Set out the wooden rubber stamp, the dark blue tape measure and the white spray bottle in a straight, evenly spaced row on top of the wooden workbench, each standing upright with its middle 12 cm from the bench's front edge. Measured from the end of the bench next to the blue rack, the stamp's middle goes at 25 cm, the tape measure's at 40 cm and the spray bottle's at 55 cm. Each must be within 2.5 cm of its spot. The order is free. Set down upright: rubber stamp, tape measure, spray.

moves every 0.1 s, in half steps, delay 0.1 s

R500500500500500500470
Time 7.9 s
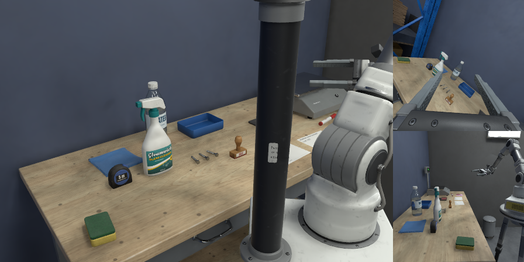C525 R576574512407507535530462587080e606509437

R495508505497502497500
R486518513491508495500
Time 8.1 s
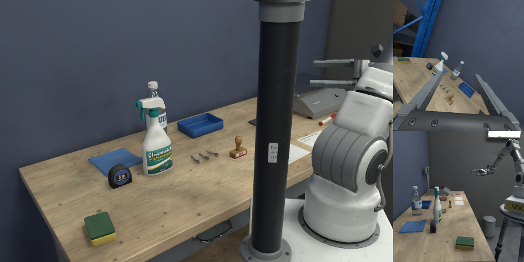C525 R576574512407507535530462587074e606509437

R473532523484514491500
R465546530479518486500
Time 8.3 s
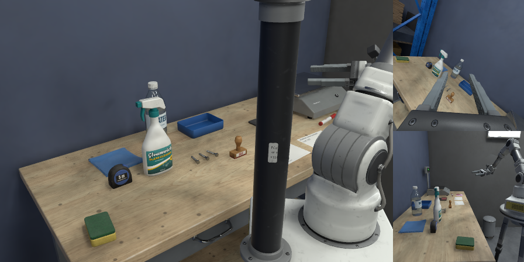C525 R574576514408510538533465588050e605509437

R459554536476520483500
R457556536474522482500
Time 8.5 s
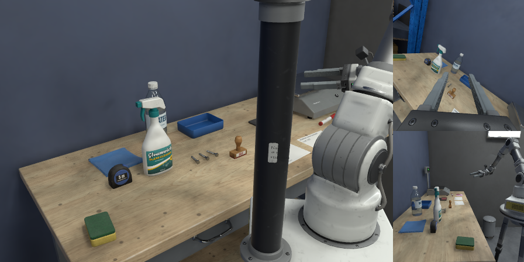C525 R570581517412518543536470588050e603507437

R456558538474524482500
R459558536474524482500
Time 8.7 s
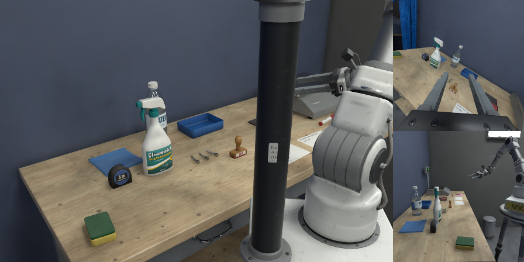C525 R566587521416528547542476588050e599506438

R459558536474524482500
R457558536474524482500
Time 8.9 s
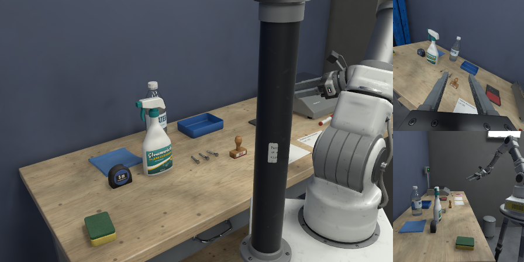C525 R561593525422537551548481586050e595505439

R457556536474522482500
R459556534474522482500
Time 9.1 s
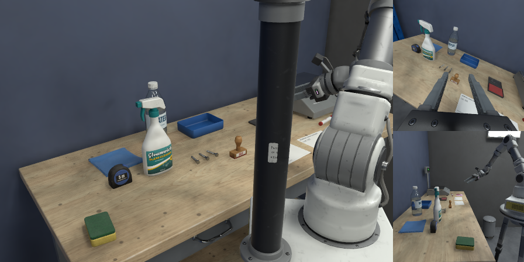C525 R558598528428544553552485584050e591504441

R459556534474524482500
R457556534474524482500
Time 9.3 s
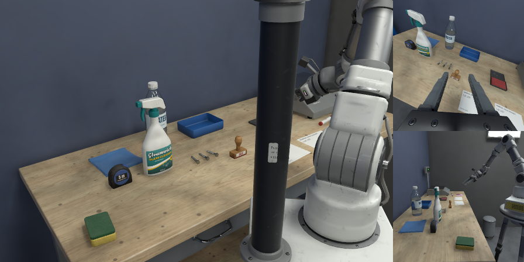C525 R553605532436555554559490580050e588504443

R457556534474524482500
R459556534474524482500
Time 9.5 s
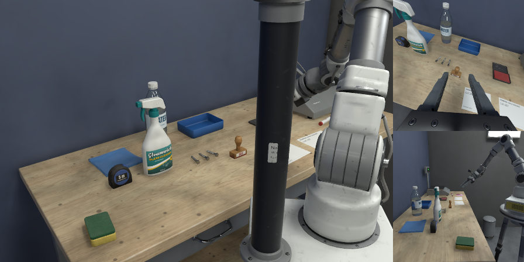C525 R548611536444564553565494576050e584505446

R463554529474522482500
R465550528474522482500
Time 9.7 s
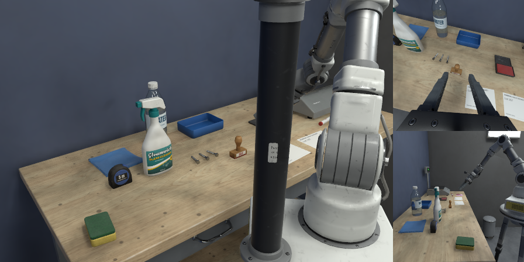C525 R544616539453572551571497571050e579506449

R473544522473524484500
R479536517473524484500
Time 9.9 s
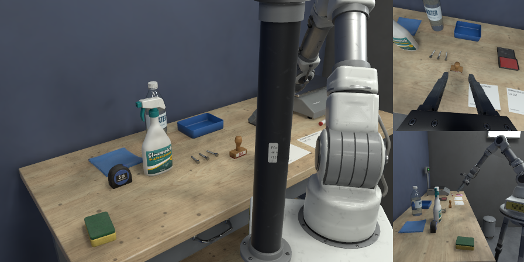C525 R542620541459578548574498567050e573508453

R475544522479520486500
R463562535
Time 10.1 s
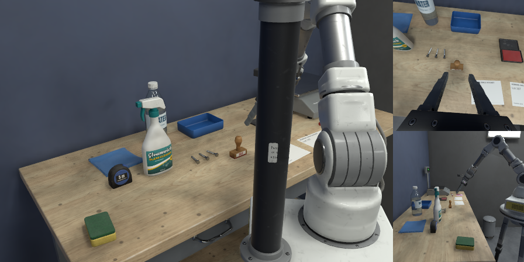C525 R539625544469585542581500559050e563509456

R462572539497504497500
R470564533
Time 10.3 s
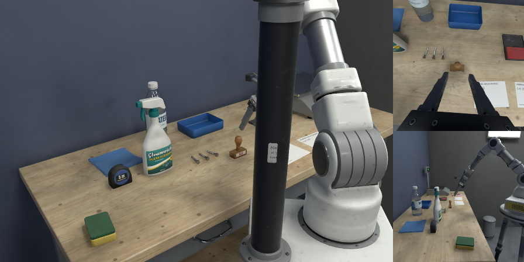C525 R535630546471587540582500557050e556514461

R479542521
R491520510
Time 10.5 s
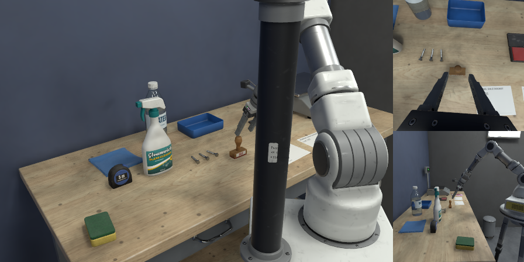C525 R532638551472587540582500557050e554519466

R499506504
hold
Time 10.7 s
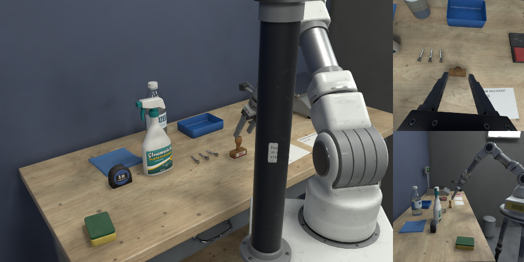C525 R531640551472587540582500557050e553521468

hold
hold
hold
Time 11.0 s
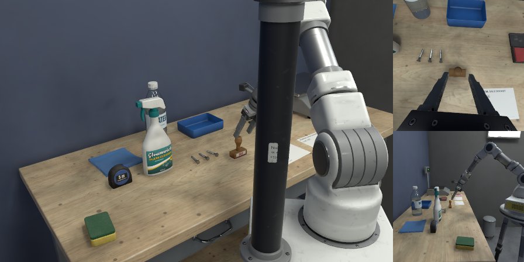C525 R531640551472587541582500557050e554522468

R495514505
R489530511
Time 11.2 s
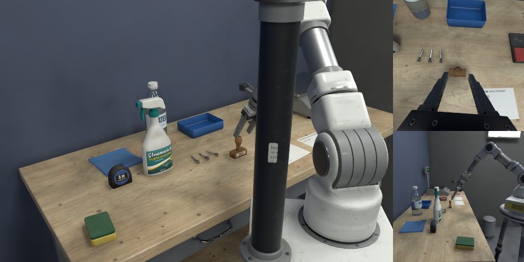C525 R531640551472587541582500557050e554522468

R484548518
R483554522
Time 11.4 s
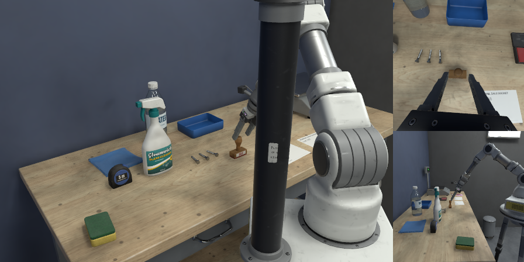C525 R530644553472587540582500557050e553524470

R486546521
R487532515
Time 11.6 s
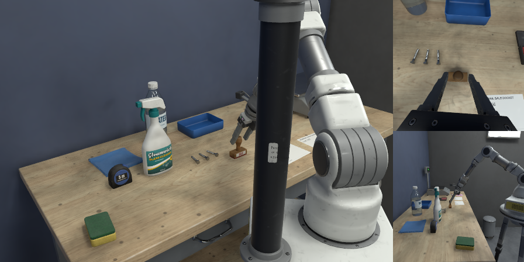C525 R528649555472587540582500557050e553528473

R494516507
hold
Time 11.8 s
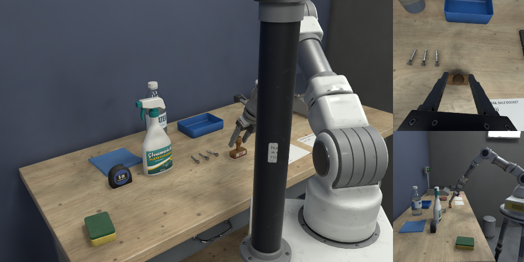C525 R527652557472587540582500557050e552532475

hold
hold
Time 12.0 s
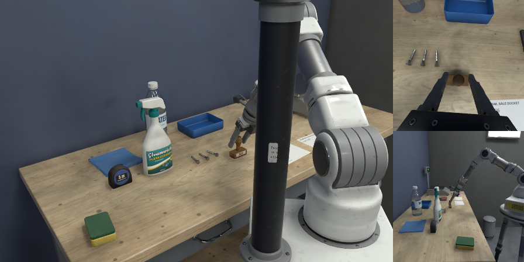C525 R527652557472587540582500557050e552532476

R500500500500500500460
R500500500500500500460
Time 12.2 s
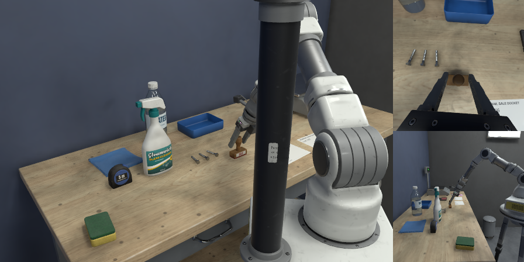C525 R527652557472587541582500557049e552532476

R500500500500500500460
R500500500500500500472
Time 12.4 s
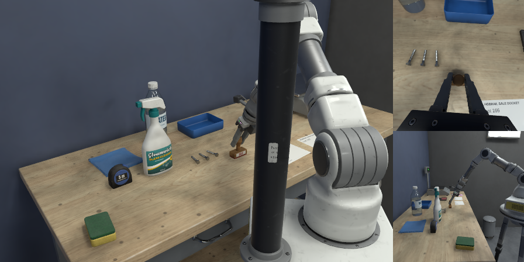C525 R527652557472587541582500557027e552532476

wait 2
R500492500
R500476500
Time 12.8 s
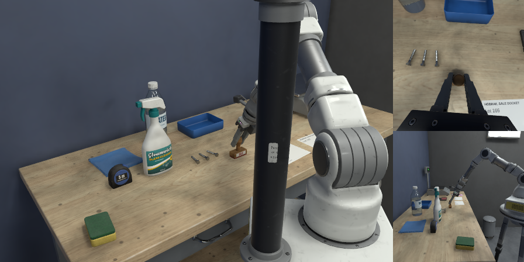C525 R527652557472587541582500557026e552532476

R500464500
R500460500
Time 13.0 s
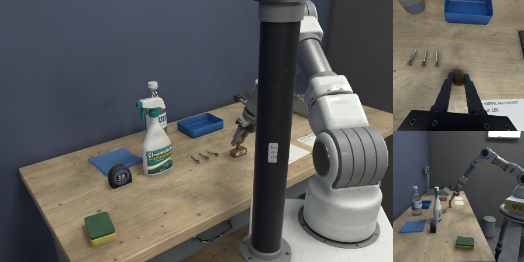C525 R527651557472587541582500557026e552531475

R500468500
R498482499
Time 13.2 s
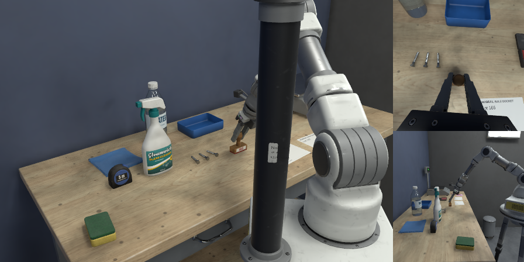C525 R527646557472587541582500557026e550529473

hold
hold
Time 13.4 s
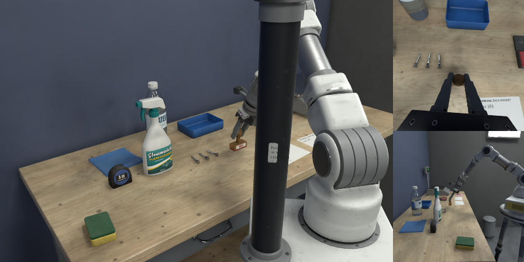C525 R527644557472587541582500557026e550527472

hold
R488500484
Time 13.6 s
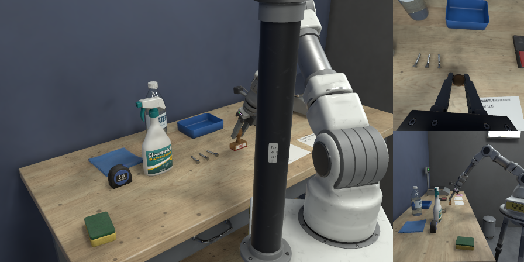C525 R527644557472587541582500557026e550527472

R472500465500498500500
R454498443500496500500
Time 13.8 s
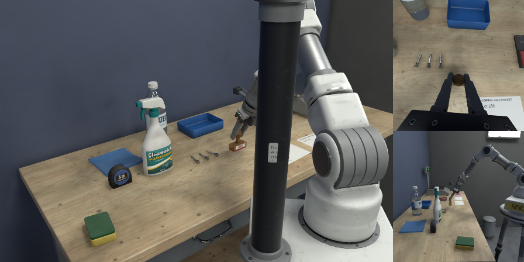C525 R525644555472587540582500557026e550527471

R441498429500494500500
R432500416500492500500
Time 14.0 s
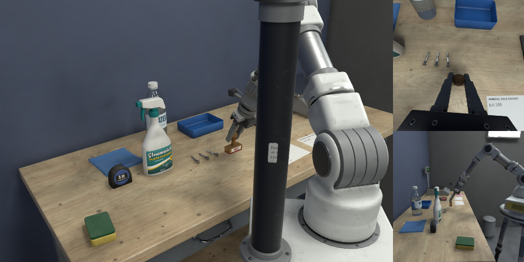C525 R520644549471587540581500558026e550524470

R429500412500492500500
R428498409500492500500
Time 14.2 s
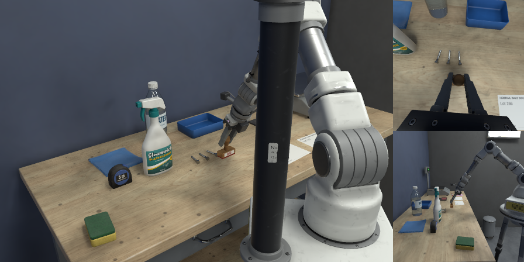C525 R513644540470587540580500560026e550521467

R428500409498492499500
R427500411498492499500
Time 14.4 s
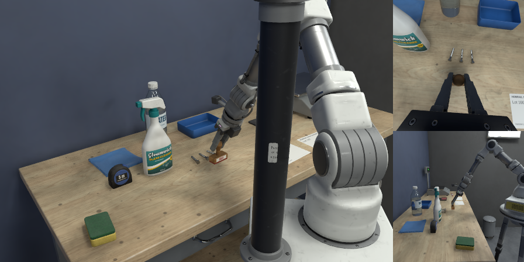C525 R506644531469587539578499563026e552519466

R427500411499494502500
R427498411499494502500
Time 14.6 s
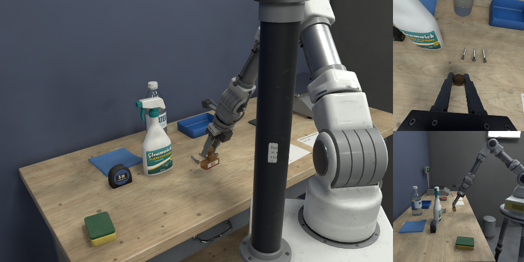C525 R498644522469587538576500565026e553518465

R429498412499492502500
R427500411500492500500
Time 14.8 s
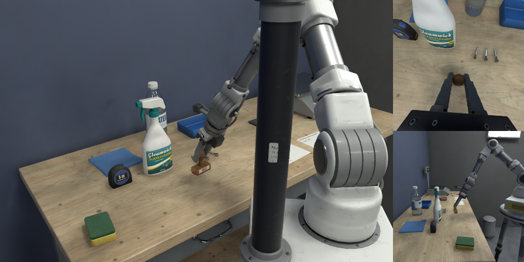C525 R491644513467587537575500566026e555518465

R428500409500492500500
R426500408500492500500e449498488
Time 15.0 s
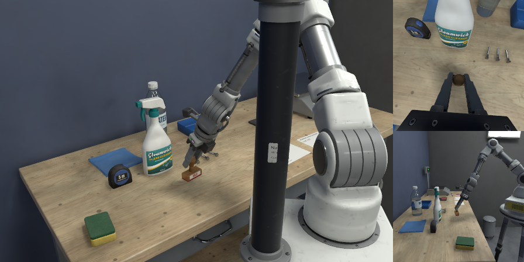C525 R486644506466587537574500568026e553519465

R427498411500492500500e446498485
R427498411500494500500e444502486
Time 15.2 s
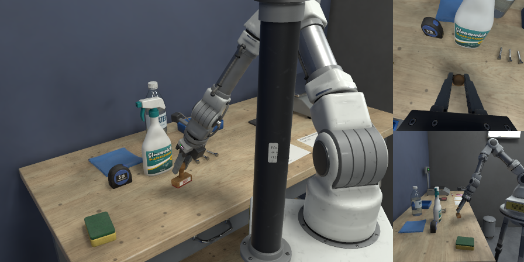C525 R476644494465587535571500570026e549519464

R429500412498494499500
R429506412498492499500
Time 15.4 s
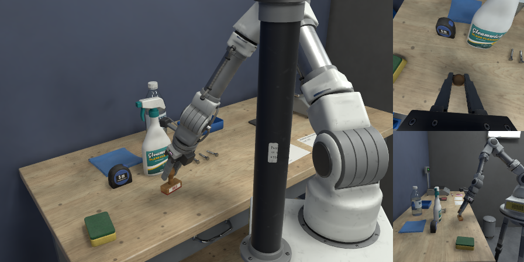C525 R469643485464587535570500572026e543519463

R435514419500492500500
R456530444
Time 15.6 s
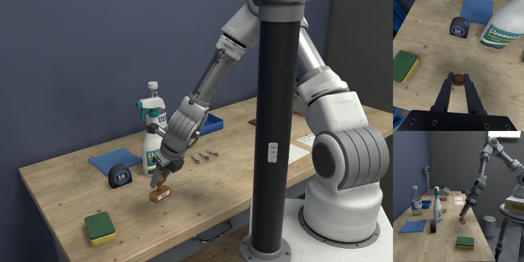C525 R463644479464587533568500573026e537520462

R477542473
R494540492
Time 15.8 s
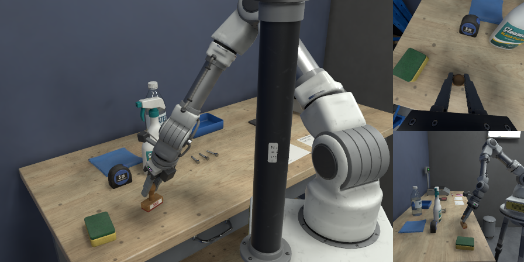C525 R458648471464587533567500574026e531523462

R499526498
R500512500
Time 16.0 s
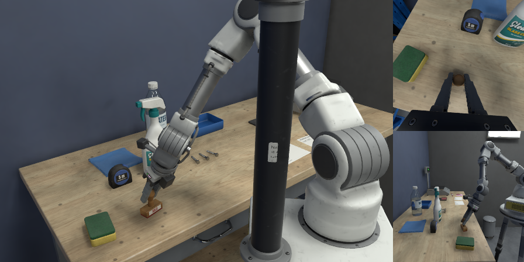C525 R457651471463587533567500574026e529527465

hold
hold
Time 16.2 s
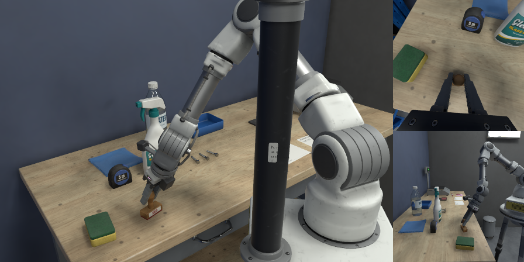C525 R457652471463587533567500575026e529528466

R500500500500500500524
R500498500
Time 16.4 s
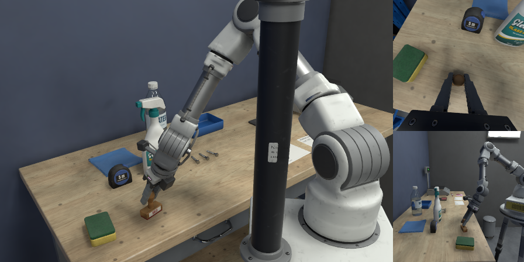C525 R457652471463587533567500575026e529528466

R502488501
R502472499
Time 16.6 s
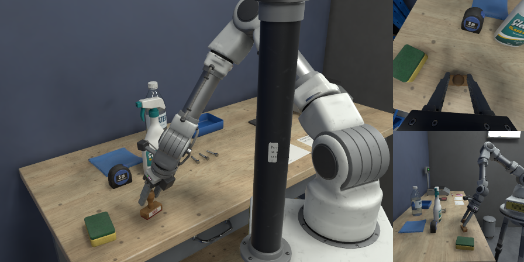C525 R457652471463587533567500575048e529528466

R503450497
R504432499
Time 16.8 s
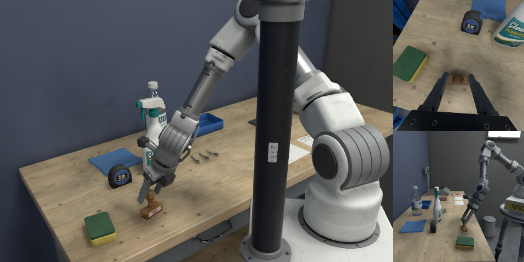C525 R458649471463587533567500575050e530526464

R507416512502502501500
R510408532503504503494
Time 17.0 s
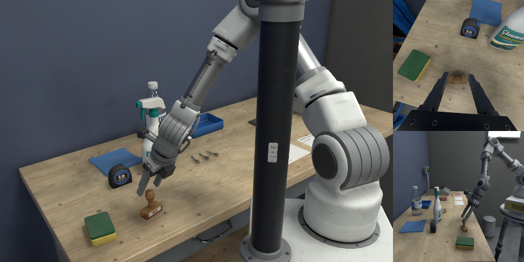C525 R458641471463587533567500575050e532520460

R511414555505508504500
R514422577505510505500
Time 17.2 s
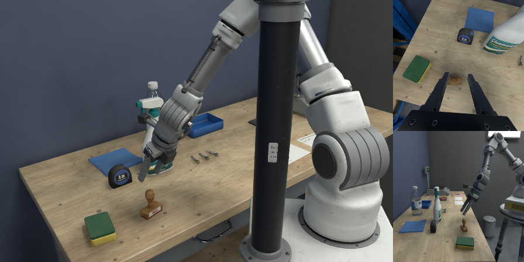C525 R459632474462586535568500573044e536512454

R513428585507510506500
R513428587507510506500
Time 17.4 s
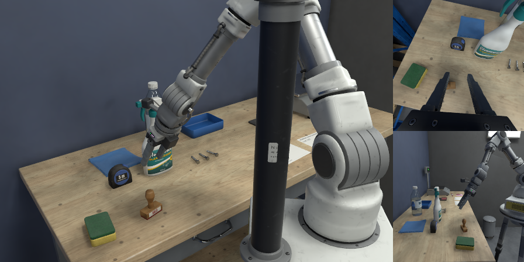C525 R460624483462584538571500571044e540508450

R513428587509510507500
R513430587509510507500
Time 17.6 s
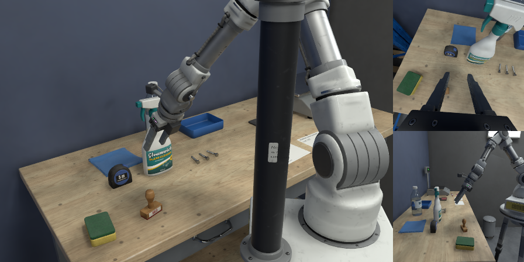C525 R462617491462583541573500568044e544505447

R513432587509510507500e535494502
R510434590508512508500
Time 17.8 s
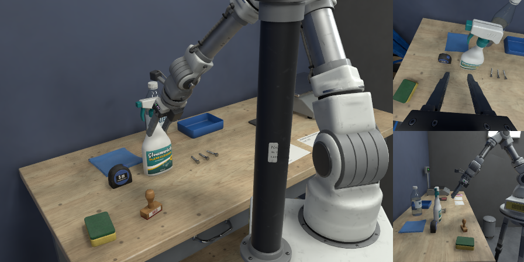C525 R463610500461580545575499566044e547503446

R504456590507510506500
R493480585505508504500
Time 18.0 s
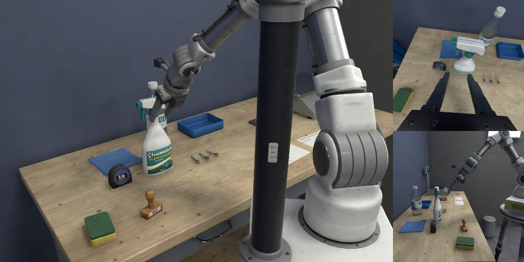C525 R464603509461578549578500562044e551503447

R487508569503504503500
R485522546
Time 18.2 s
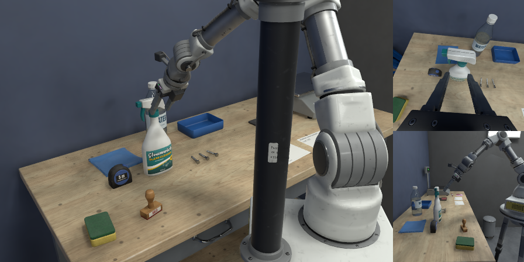C525 R463602518462577551580500560044e551506450

R487520523
hold
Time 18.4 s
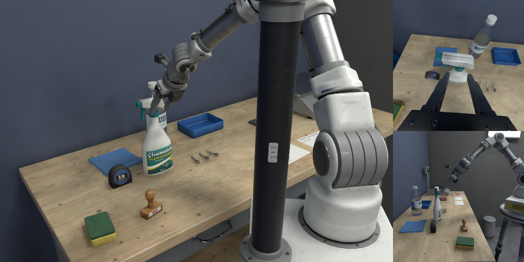C525 R462605522461577551580500561044e550509454

R499502502
hold
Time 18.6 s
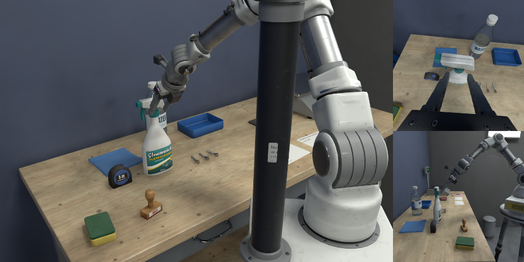C525 R461605522461577551580500561044e549510455

hold
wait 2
R493512509
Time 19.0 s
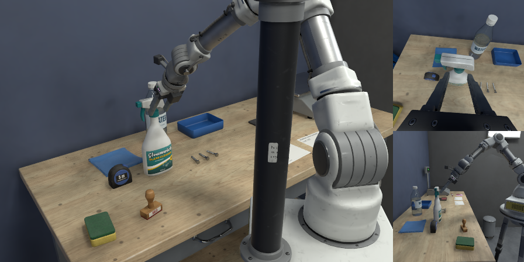C525 R461605522461576551580500561044e549510455

R486526519
R480540528
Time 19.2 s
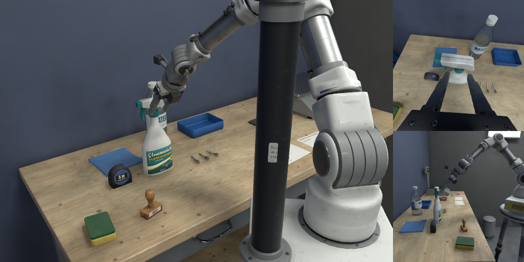C525 R461606523461576551580500561044e549511456

R477546531
R480540526
